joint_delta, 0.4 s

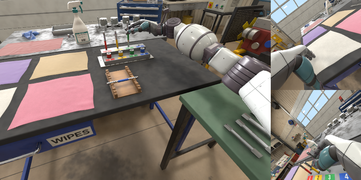R joints 109 39 -59 54 138 -48 10, 1022 -222 1007, -4 98 -21, 100 5 2, 4, tips 22 45 153, 30 69 154, 5 70 155. L joints 34 60 32 116 64 -90 9, 598 579 891, 0 0 -100, -100 0 0, 119, tips 21 13 152, 30 -130 154, 6 -130 154. Torso joints 277. Base. Head -17 41. Camera 259 -25 1234, 72 -22 -66, -30 -96 0

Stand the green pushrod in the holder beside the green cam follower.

R491498506497500500492496t502519493i499486494m501491495
